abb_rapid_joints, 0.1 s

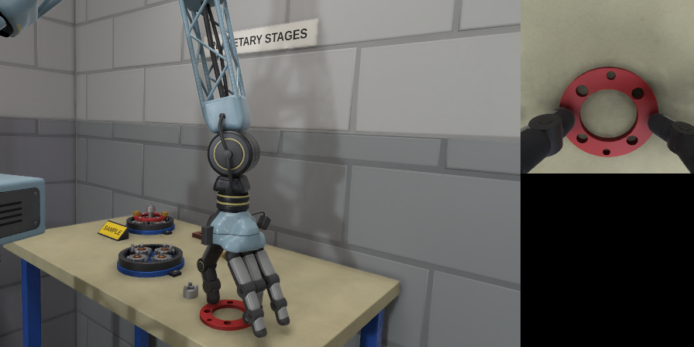R joints 28 37 -16 133 42 15 34, 399 -311 28, 0 0 -100, -43 -90 0, 74, tips 0 -45 176, 30 107 170, 0 52 178, -30 109 169. Torso joints 582. Base. Camera -239 -569 348, 94 31 -11, 32 -95 5
MoveAbsJ [28.2,37.5,-16.1,132.8,41.9,14.5,33.6], vmax, fine, tool0;
g_MoveTo 73.9;
Set_thumb [0.0,-45.1,175.7];
Set_index [30.3,106.9,170.4];
Set_middle [0.0,52.2,177.8];
Set_ring [-30.3,109.4,168.8];
Set_torso [582.4];
Set_base [0.0,0.0,0.0];

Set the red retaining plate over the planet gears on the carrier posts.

MoveAbsJ [28.2,37.4,-16.2,132.7,41.9,14.8,33.6], vmax, fine, tool0;
g_MoveTo 59.0;
Set_thumb [0.0,-30.3,172.9];
Set_index [30.3,99.9,174.4];
Set_middle [0.0,29.2,174.9];
Set_ring [-30.3,101.4,173.8];
